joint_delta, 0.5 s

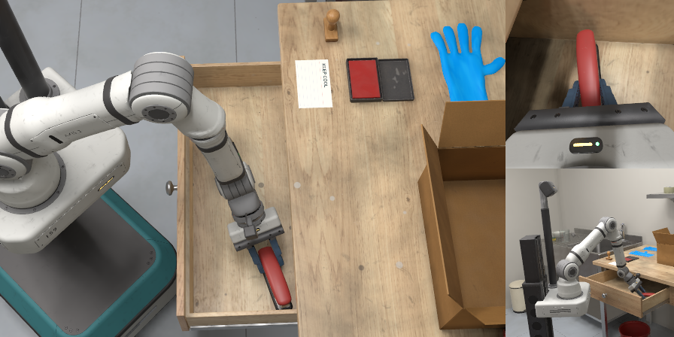R joints -40 50 118 -110 35 -1, 540 247 37, 63 -18 -76, -46 -87 -18, 35. Torso joints 470. Camera 838 -141 1566, -29 31 -90, 73 68 0

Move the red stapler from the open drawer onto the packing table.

R428371581664554417485
